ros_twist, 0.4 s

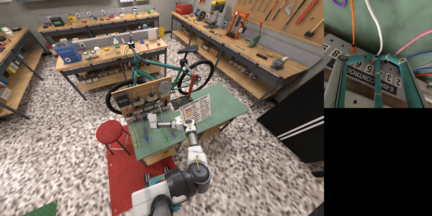R 738 -89 43, 62 4 -79, -6 100 0, 4, tips 0 -19 198, 4 0 199, -2 1 199. Base. Camera 10 -30 1167, 57 -17 -80, -30 -95 -1

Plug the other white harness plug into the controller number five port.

twist: {linear: {x: 0.020, y: 0.001, z: 0.000}, angular: {x: 0.00, y: 0.00, z: 0.00}}
gripper: {position: 0.044}
thumb: {thumb_x: 0.000, thumb_y: 0.000, thumb_z: 0.000}
index: {index_x: 0.000, index_y: 0.000, index_z: 0.000}
middle: {middle_x: 0.000, middle_y: 0.000, middle_z: 0.000}
cmd_vel: {linear: {x: 0.000, y: 0.000}, angular: {z: 0.000}}
